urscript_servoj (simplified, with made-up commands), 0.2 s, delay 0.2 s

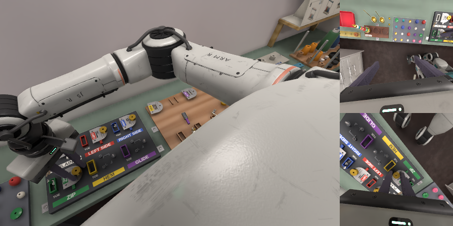R joints 80 5 -93 85 -100 85 -127, 428 44 33, 1 0 -100, -45 89 0, 30. L joints -1 120 14 105 122 -94 20, 357 421 304, 0 0 -100, 0 -100 0, 128. Torso joints 358. Base. Head -42 52. Camera 126 -50 510, 46 -41 -79, -67 -74 0
right: servoj([1.3987, 0.0864, -1.6197, 1.4771, -1.7431, 1.4866, -2.2114])
right: rq_move(196)
left: servoj([-0.0090, 2.0896, 0.2503, 1.8332, 2.1341, -1.6404, 0.3543])
left: rq_move(0)
set_torso([0.358])
set_base([0.000, 0.000, 0.0000])
set_head([-0.7350, 0.9094])

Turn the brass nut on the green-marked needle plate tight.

right: servoj([1.4196, 0.0878, -1.6443, 1.4772, -1.7180, 1.4623, -2.7414])
right: rq_move(206)
set_base([0.000, 0.000, 0.0002])
